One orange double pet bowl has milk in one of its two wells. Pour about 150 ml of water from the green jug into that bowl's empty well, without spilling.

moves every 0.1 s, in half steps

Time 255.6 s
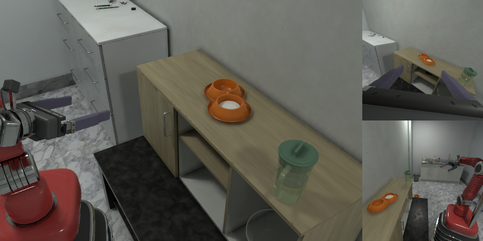C538 R438626428550533580586496448128

R500498500
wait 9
R500496500
hold
hold
R502498500
R508498497500502498500
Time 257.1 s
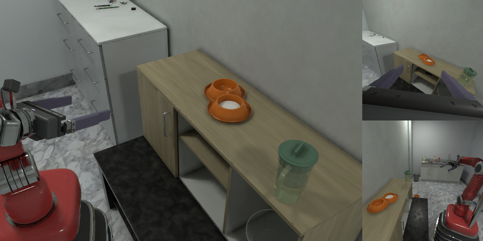C538 R439625428550533580585496448128

R518496495500504496500
R541494487498510494500
R567494481497516490500
R590492477497520486500
R602492476497524486500
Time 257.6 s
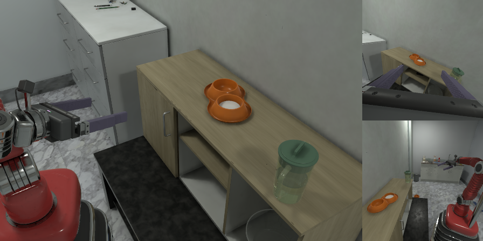C538 R454624425561530573578489439128

R611492479499528486500
R611492483503532486500
R609496489505532488500
R608500495505532490500
R605508504507532491500
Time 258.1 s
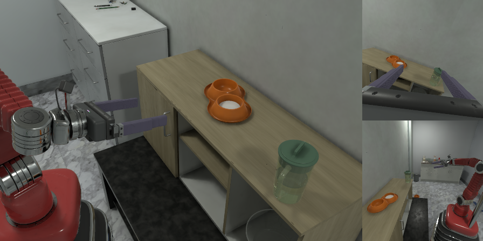C538 R483624422580521556559484421128

R601516508510532495500
R597524514510532499500
R594532521510532503500
R588538525510532505500
R582544527511530507500
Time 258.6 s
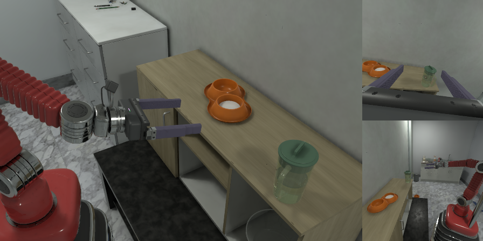C538 R507632428592519534536493407128

R577552530509530511500
R573554532509530513500
R569554531507530515500
R567556529505530516500
R565556529503530518500
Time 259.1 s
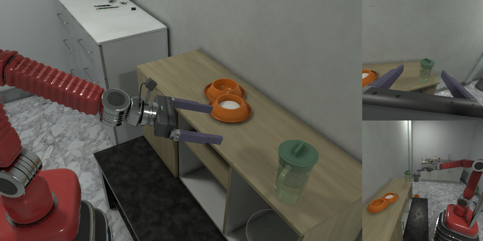C538 R526646436595529511511502401128

R562556527501530518500
R562550523499532518500
R560548521499532518500
R560542519499532518500
R559538515499532516500
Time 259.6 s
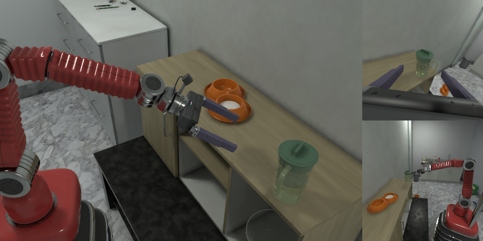C538 R542659442588545485482502402128

R561536513501534514500
R561532511501534514500
R563530511501534512500
R563528511501534512500
R561526509503536510500
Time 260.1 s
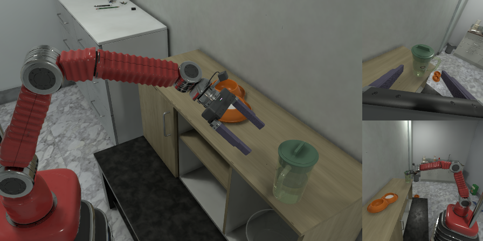C538 R558669445573556460453499412128

R557522507505534508500
R549518508504528504500
R539512505504520502500
R522506502502512500500
R510502501502506500500
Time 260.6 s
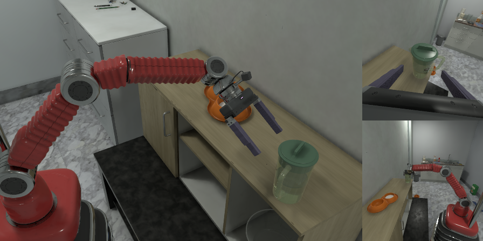C538 R568673447562560449437500423128

R504498502
hold
hold
hold
hold
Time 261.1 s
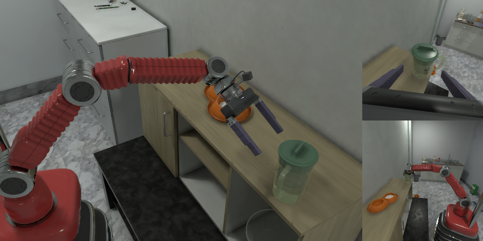C538 R568673447562560449436500423128

R504500496
R509508489
R522520476
R533530465
R543540458500498500500
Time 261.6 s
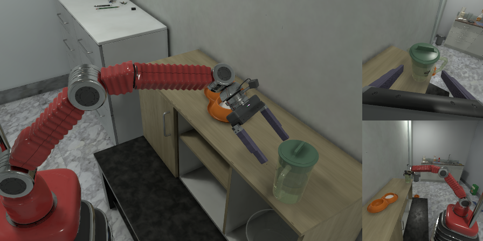C538 R574678442562560449436500423128

R547540460
R549540458500498500500
R549540460
R545536460
R539530467500498498460
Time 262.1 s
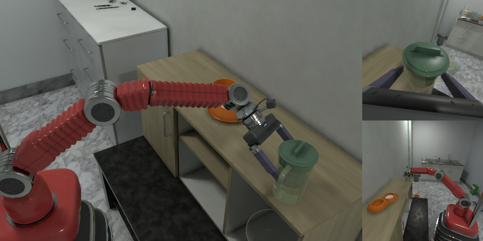C538 R586689432562561450437500422128

R530522474500498498460
R522516480500500500460
R513508491
R506504496500500500460
R500498498500500498460
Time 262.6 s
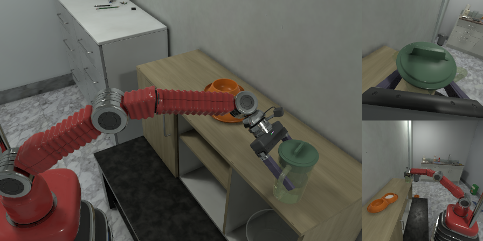C538 R590693428562560450438500422107

R500498498500500500490
R500498498500500500490
R500498498500500498490
hold
hold
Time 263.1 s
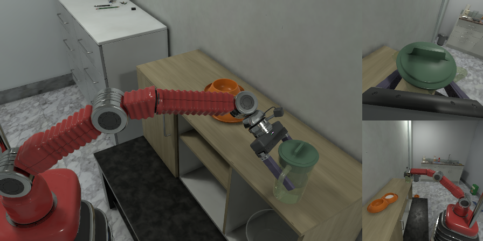C538 R590693428562560450438500422107

hold
hold
R500492498
R500484498
R500468500
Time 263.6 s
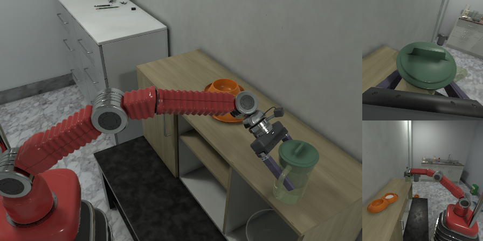C538 R591692428562560450437500422107

R500452502
R498448502
R498450500
R498462500
R498474500
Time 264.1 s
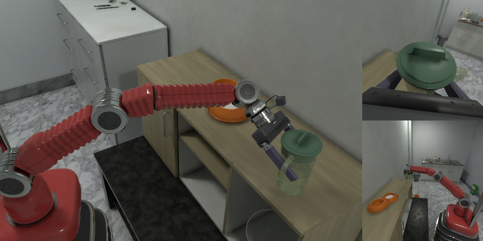C538 R591682428563560450438500422107

R498488500
hold
hold
hold
R498492506500498500500
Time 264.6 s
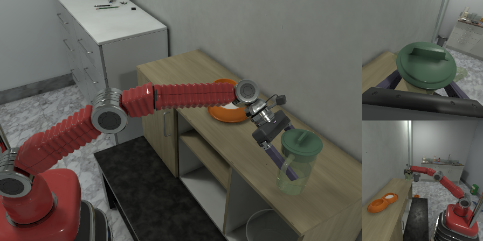C538 R591682428563560450438500422107

R497490514500496500500
R495488537500490500500
R493484557500482500500
R491480583500476500500
R490480595500472500500
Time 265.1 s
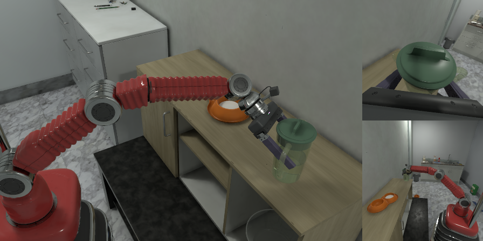C538 R589679442569560460449500414107

R490482605500468500500
R488482605500468500500
R488484605498468502500
R488488605496468502500
R488490603494468502500
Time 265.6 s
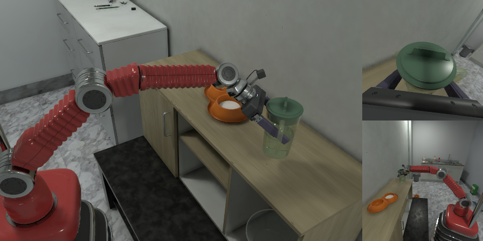C538 R587677469577560479475498403107

R486492603492468503500
R486492599488470503500
R488494597486470501500
R488496597484470501500
R487498593482470499500
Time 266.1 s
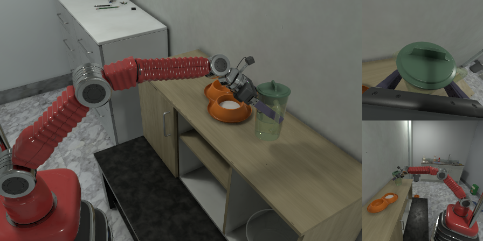C538 R583677495580560493502486401107

R489498593480470498500
R489502587480472498500
R489502587478472498500
R489502587478472496500
R489504585477474494500
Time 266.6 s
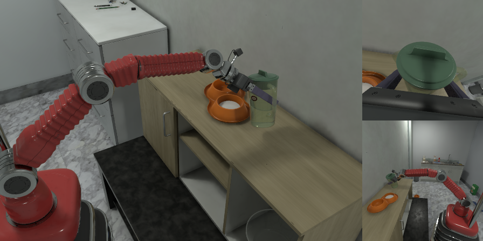C538 R581679518582556502525467409107

R489504583477474492500
R488506581475474492500
R490506579475474492500
R490508581477474490500
R490508579477474488500
